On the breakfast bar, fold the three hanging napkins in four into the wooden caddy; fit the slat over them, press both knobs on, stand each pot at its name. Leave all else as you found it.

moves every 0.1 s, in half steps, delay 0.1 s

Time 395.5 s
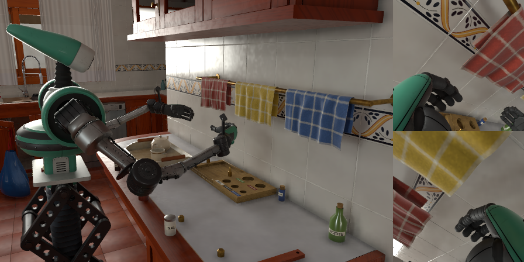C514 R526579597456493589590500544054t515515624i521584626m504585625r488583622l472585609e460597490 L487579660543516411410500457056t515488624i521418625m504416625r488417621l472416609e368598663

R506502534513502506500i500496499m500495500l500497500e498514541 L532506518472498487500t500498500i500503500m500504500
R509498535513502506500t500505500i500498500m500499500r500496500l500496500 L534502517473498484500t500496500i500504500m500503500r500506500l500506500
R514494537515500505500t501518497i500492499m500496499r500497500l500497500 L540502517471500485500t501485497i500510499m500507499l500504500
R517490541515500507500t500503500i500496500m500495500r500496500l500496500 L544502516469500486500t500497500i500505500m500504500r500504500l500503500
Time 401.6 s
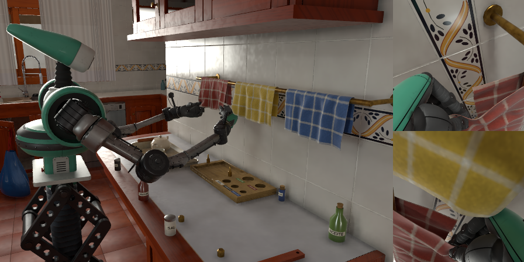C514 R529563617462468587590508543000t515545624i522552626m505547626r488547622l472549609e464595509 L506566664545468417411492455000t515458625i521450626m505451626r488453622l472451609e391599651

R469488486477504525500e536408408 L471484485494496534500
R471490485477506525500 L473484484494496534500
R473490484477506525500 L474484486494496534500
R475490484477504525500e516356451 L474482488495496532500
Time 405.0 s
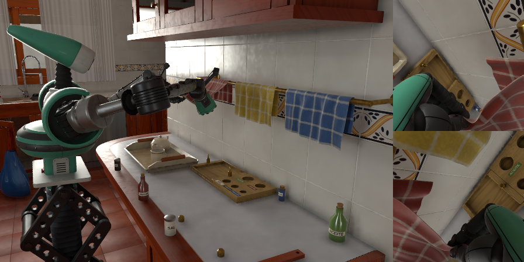C514 R509554607481510598564577504000t514546624i522552626m505549627r488547622l472549609e468532481 L486554654566510425458423452000t515457625i522449626m505451626r488453622l472451609e370573676

R472466487477500517500 L472468483500502530500
R467464485474500521500 L465464481502502533500
R464468484472498521500 L463468482502502533500
R461472482474498521500e493464515 L463474480502502533500
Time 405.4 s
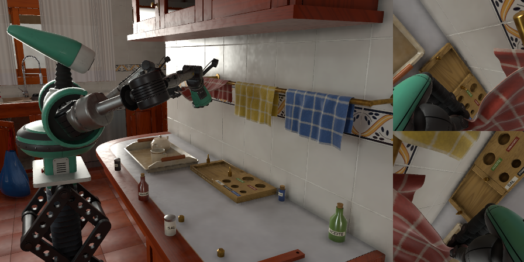C514 R504548604479522595555583492000t515546624i522552626m505549627r488547622l472549609e467527482 L481548651562523425473417452000t515457625i522449626m505451626r488453622l472451609e374566677

R460476483475498518500 L463478480501502532500
R458480479475498518500 L459480477501502532500m501513493
R457488476473500519500 L458488473501502532500
R457488469473500519500 L460490466503502531500e510464498
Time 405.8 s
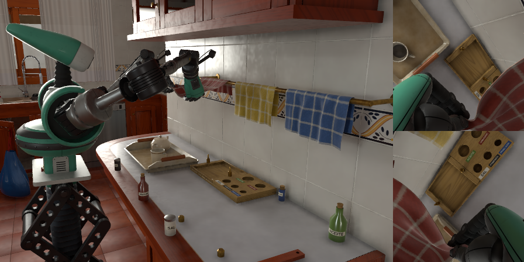C514 R495544600474537589543587477000t515546624i522552626m505549627r488547622l472549609e466521485 L472544647555537425492413452000t515457625i522449626m504451626r488453622l472451609e379559676

R457490465475498518500 L459492460503502531500t505462478e504448500
R459492460476498515500 L461492457504502528500e500450500
R466496459477498513500 L465494458503502526500e503460497
R473502463482498509500 L476500458503500520500e503466497
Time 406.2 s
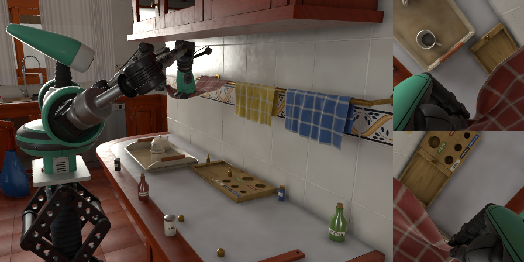C514 R486543593469549582532586461000t515546624i522552626m505549627r488547622l472549609e464517486 L463543639545549425511414450000t515457624i522449626m503454625r488453622l472451609e380550676

R480514465485500506500 L483512461504500516500e497472499
R487530464489500504500 L489528464505500513500e496482501
R491532465491500503500 L493532464503502509500e494486500
R495550463491500503500 L495548463503500509500e494496502
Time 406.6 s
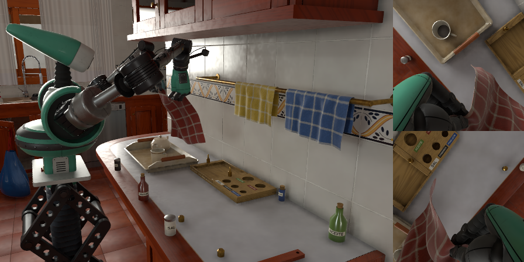C514 R481545585466556576529583452000t515546624i522552626m505549627r488547622l472549609e463517483 L459545631539556427521417448000t515457624i522449626m503454625r488453622l472451609e379544676

R496552465491500503500 L497552463503500507500e498504501
R496558467492500501500 L498558467503500507500e501514502
R500556472494500500500e498518477 L500558472504500505500
R502554476494500500500 L502554476504500505500
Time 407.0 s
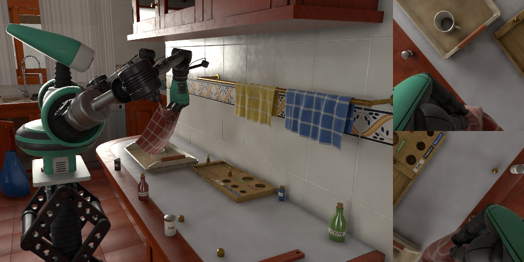C514 R480556577465560572527580447000t515546624i522552626m505549627r488547622l472549609e462522477 L458556624536560428526420446000t515457624i522449626m503454625r488453622l472451609e379544676

R501550478496500500500 L502550478503500503500
R501554480495500498500 L501554480503500503500
R502552482 L502552482
R503554484497500499500 L503552486503500501500
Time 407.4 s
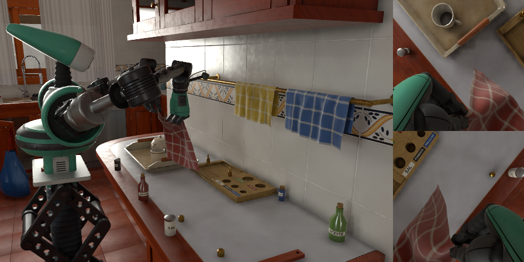C514 R481568573466562570527578444000t515546624i522552626m505549627r488547622l472549609e462525473 L458568619534563430528422444000t515457624i522449626m503454625r488453622l472451609e380547676

R503552486497500499500 L504552488503500501500
R503540490497500499500 L503540490
R500526496m501487492 L502526493
R500512500
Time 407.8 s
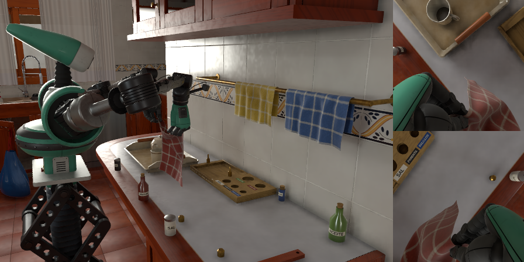C514 R482578570466564569528577443000t515546624i522552626m505549627r488547622l472549609e462530471 L459578616534564431528423443000t515457624i522449626m503454625r488453622l472451609e380551676

L500502500
hold
Rm503490494
hold
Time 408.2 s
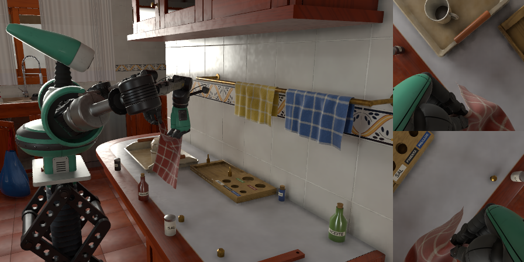C514 R482580570466564569528577443000t514546624i522552626m502547625r488546622l472549609e463530471 L459580616534564431528423443000t515457624i522449626m503454625r488453622l472451609e381552676

hold
hold
hold
hold
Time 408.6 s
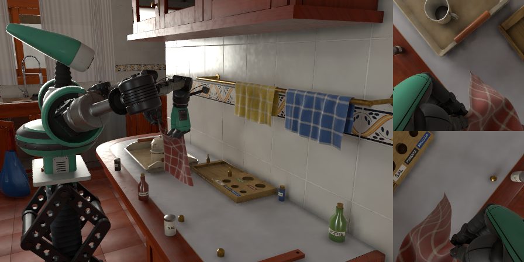C514 R482580570466564569528577443000t514546624i522552626m503547625r488546622l472549609e463530471 L459580616534564431528423443000t515457624i522449626m503454625r488453622l472451609e381552676

hold
hold
hold
hold
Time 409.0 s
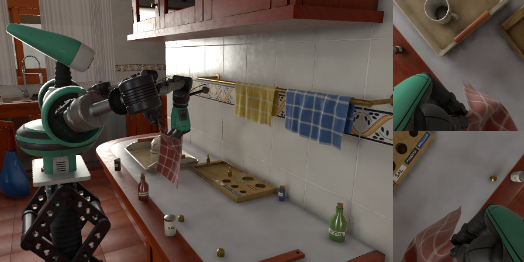C514 R482580570466564569528577443000t514546624i522552626m503547625r488546622l472549609e463530471 L459580616534564431528423443000t515457624i522449626m503454625r488453622l472451609e381552676

hold
hold
hold
hold
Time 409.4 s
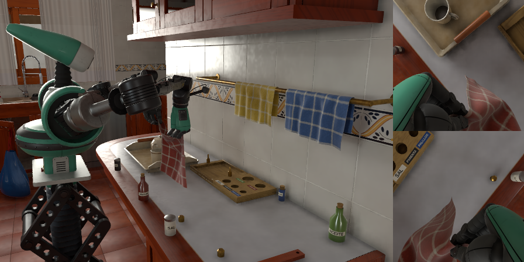C514 R482580570466564569528577443000t514546624i522552626m503547625r488546622l472549609e463530471 L459580616534564431528423443000t515457624i522449626m503454625r488453622l472451609e381552676

hold
hold
hold
hold
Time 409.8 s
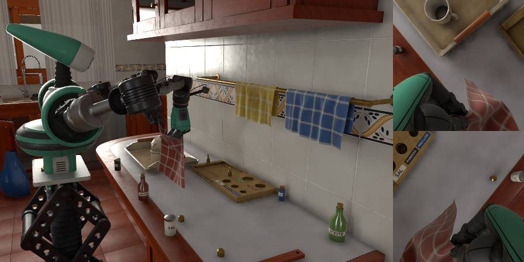C514 R482580570466564569528577443000t514546624i522552626m503547625r488546622l472549609e463530471 L459580616534564431528423443000t515457624i522449626m503454625r488453622l472451609e381552676

hold
hold
hold
hold
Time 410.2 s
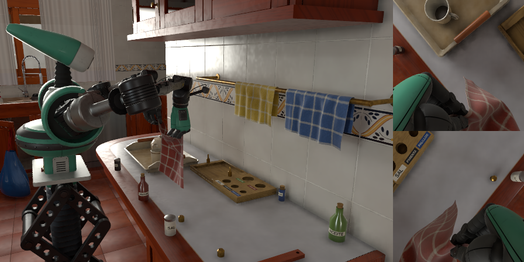C514 R482580570466564569528577443000t514546624i522552626m503547625r488546622l472549609e463530471 L459580616534564431528423443000t515457624i522449626m503454625r488453622l472451609e381552676

hold
hold
hold
hold
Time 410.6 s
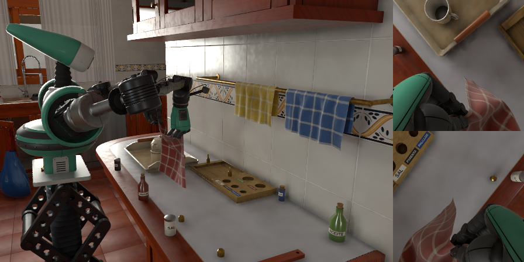C514 R482580570466564569528577443000t514546624i522552626m503547625r488546622l472549609e463530471 L459580616534564431528423443000t515457624i522449626m503454625r488453622l472451609e381552676

hold
hold
hold
R502504499 L501506502
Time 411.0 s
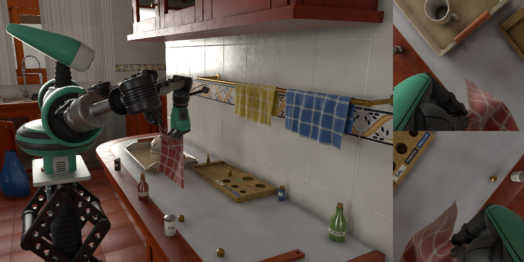C514 R482580570466564569528577443000t514546624i522552626m503547625r488546622l472549609e463530471 L459580616534564431528423443000t515457624i522449626m503454625r488453622l472451609e381552676

R504512500 L503512503
R510524503e503498507 L508524505
R515536505 L514534508
R517540506 L517540511
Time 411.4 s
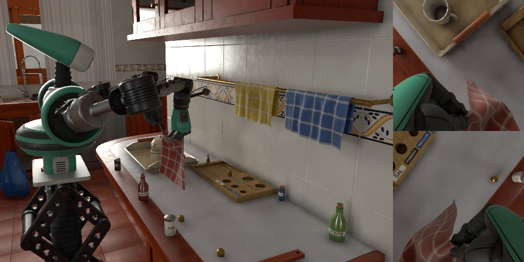C514 R483583570466564569528577443000t514547624i522552626m503547626r488546622l472549609e463530471 L460582617534564431528423442000t515457624i522449626m503454625r488453622l472451609e381553676

R519538506 L517538511
R520536508 L519536510
R521536509 L521536509
R521534511 L521534511
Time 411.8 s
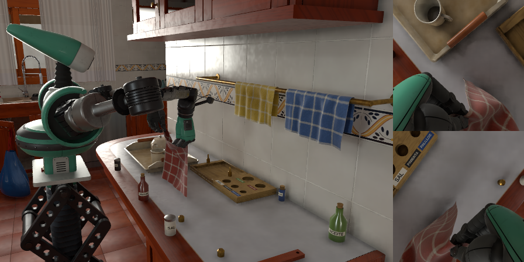C514 R487591571466564569528577443000t514547624i522552626m503547626r488546622l472549609e465532474 L464590619533564431528423443000t515457624i522449626m503454625r488453622l472451609e381556675

R526532512 L524532512
R526532512 L526530514
R526530512 L528530513
R528528513 L528528513
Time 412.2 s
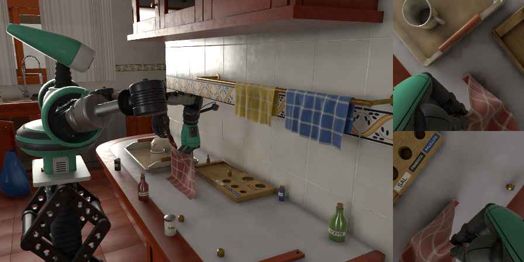C514 R492598574466564569528577443000t514547624i522552626m503547626r488546622l472549609e468534478 L468598621533564431528423442000t515457624i522449626m503454625r488453622l472451609e384559674

R529528515 L528530513
R529528515e512504527 L529530515
R528530513e511502530 L529530515
R528530513e510508528 L529528515e518502491
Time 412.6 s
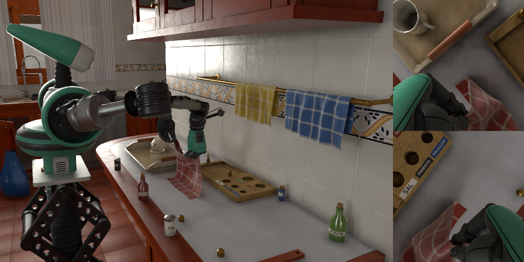C514 R498604577466564569528577443000t514547624i522552626m503547625r488546622l472549609e471536483 L475604624533564431528423442000t515457624i522449626m503454625r488453622l472451609e387561672

R530532512 L528532513e517508489
R533528515499500498500 L533528515e519508487
R533532515 L533532515
R532534516 L532532516
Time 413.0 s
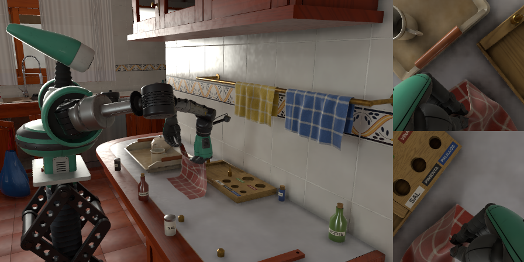C514 R504610580466564569528577443000t514547624i522552626m503546625r488546622l472549609e473538489 L481610627533564431528423442000t515457624i522449626m503454625r488453622l472451609e391563670

R531532514 L531532514
R526530514 L526532514
R521530509 L521532509
R508532504 L508530504
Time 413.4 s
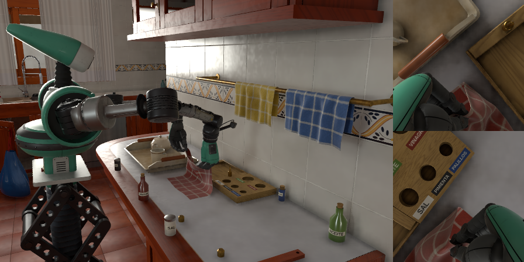C514 R511617583466564569528577442000t514547624i522552626m503546625r488546622l472549609e475542496 L488617631533564431528423442000t515457624i522449626m503454625r488453622l472451609e395566667

R497532499 L497530499500498500500
R485530493 L485530493
R474528486 L474530488
R466528483 L467528485
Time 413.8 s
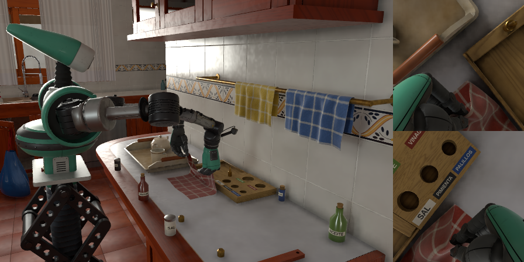C514 R511624583466564569528577442000t514547624i522552626m503546625r488546622l472549609e476545497 L488624630533564431528423442000t515457624i522449626m503454625r488453622l472451609e395568666

R464528484 L466528483
R464526484e496496482 L467526485
R468524482 L468524484
R468522484 L467522485
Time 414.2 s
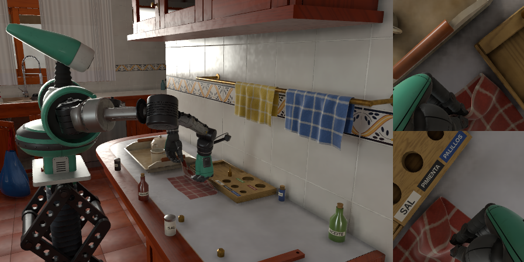C514 R504630580466564569528577442000t514547624i522552626m503546625r488546622l472549609e475546492 L481630627534564431528423442000t515457624i522449626m503454625r488453622l472451609e390571668

R466524483e497512480 L466524483
R474514488e496516478 L474514488e485504512
R485508493e498516484 L484508491
R492502496 L495500498
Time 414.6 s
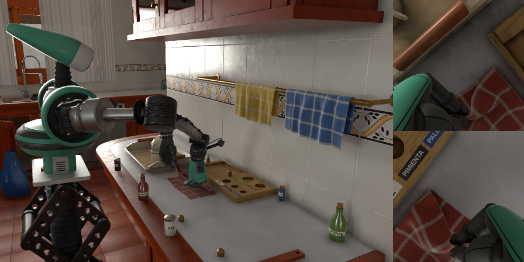C514 R497635577467564569528577442000t514547624i522552626m503546625r488546622l472549609e474547488 L474635624534564431528423442000t515457624i522449626m503454625r488453622l472451609e386573670

hold
hold
R500498500
hold
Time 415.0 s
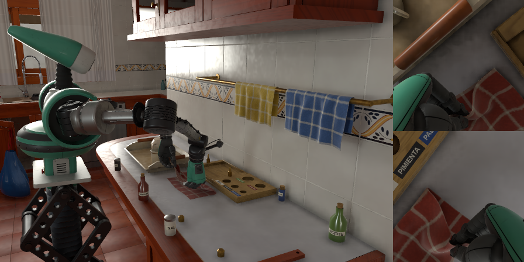C514 R496635576467564569528577442000t514547624i522552626m503546625r488546622l472549609e474548487 L474635624534564431528423442000t515457624i522449626m503454625r488453622l472451609e386573671

hold
hold
R497504499 L497504499
R495510498 L495508498
R490518495 L490518495
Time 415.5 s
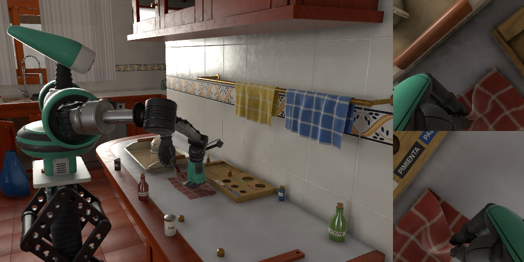C514 R496635576466564569528577442000t514547624i522552626m503546625r488546622l472549609e474548487 L473635624534564431528423442000t515457624i522449626m503454625r488453622l472451609e386573671

R487524494 L486524492
R484528491 L485530493
R486528492 L485528495
R487522494 L488522496
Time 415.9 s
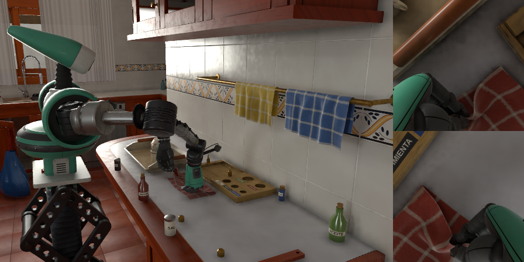C514 R494640575466564569528577442000t514547624i522552626m503546625r488546622l472549609e474550487 L471640622533564431528423442000t515457624i522449626m503454625r488453622l472451609e384575671

R492514496 L492512496
L497506497
hold
hold
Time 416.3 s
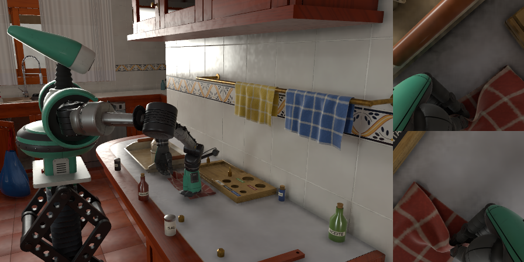C514 R492643574466564569528577442000t514547624i522552626m503546625r488546622l472549609e474551487 L469643622534564431528423442000t515457624i522449626m503454625r488453622l472451609e383576671

L500498500
hold
hold
hold
L500498500
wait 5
Rt506535480 Lm502509494
Rt504524487i497486494m501496496r499505500l500504500 Lt503474486i498513494m501503497r499496500l499496500
Rt502501497i498499497m501508499r499514502l499510501 Lt501496497i499499498m500490500r499490500l498487501
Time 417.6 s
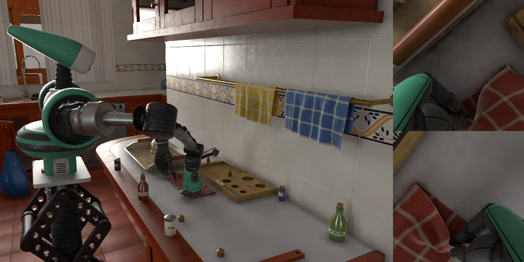C514 R492643574466564569528577442000t514547624i522552626m503546625r488546622l472549609e474551487 L469643621533564431528423442000t515457624i522449626m503454625r488453622l472451609e383576671

Rt501484501i500510499m500514501r500516500l500515500 Lt500513500i500489500m500486500r500485501l499485501
Rt502480502i500510499m500514501r501510499 Lt500516500i500487499m501487500r501490500l501487500
Rt502478502i499511499m501515501r500507499l501506499 Lt500518501i500487499m501487500r501491500l502494499
Rt500491500i499505500r500504500l501504500 Lt500508501i500494500m500494501l501496499
